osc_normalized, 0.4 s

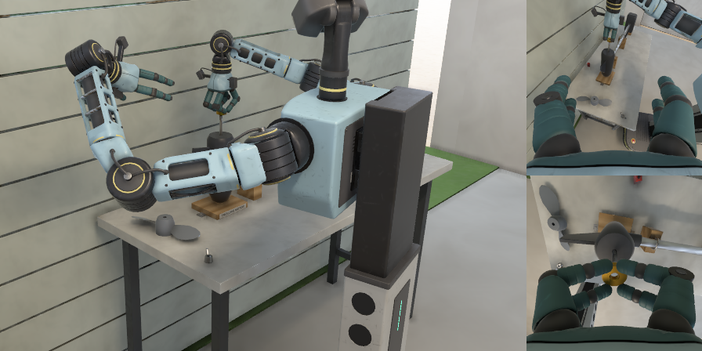R 550 -293 316, 0 0 -100, -2 -100 0, 3, tips 19 -9 108, 19 10 108, -19 11 108, -19 -11 108. L 500 111 487, 4 -87 -48, -98 -12 14, 112, tips 19 66 131, 19 -66 131, -19 -66 131, -19 66 131. Base. Camera -520 1290 905, 46 -80 -38, -86 -51 4

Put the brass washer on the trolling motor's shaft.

[-0.001, -0.002, -0.055, 0.000, 0.000, 0.000, 1.00, 0.000, 0.000, 0.000, 0.000, 0.000, 0.000, 0.000, 0.000, 0.000, 0.000, 0.000, 0.000, 0.000, 0.000, 0.000, 0.000, 0.000, 0.000, -1.00, 0.000, 0.000, 0.000, 0.000, 0.000, 0.000, 0.000, 0.000, 0.000, 0.000, 0.000, 0.000, 0.000, 0.000, 0.000]
